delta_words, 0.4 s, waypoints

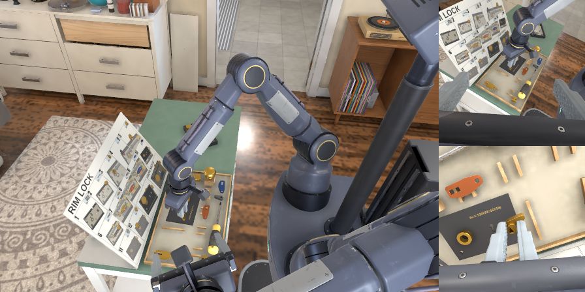R -99 876 601, 0 100 0, -42 0 -91, 12. L -44 557 294, -22 50 84, 94 -11 32, 110. Base. Camera 948, 2 69 72, 100 -3 0

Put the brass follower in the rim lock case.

R right 15 up 16 away 123 cw 17 close 12 L away 1 tipaway 0 B500500500
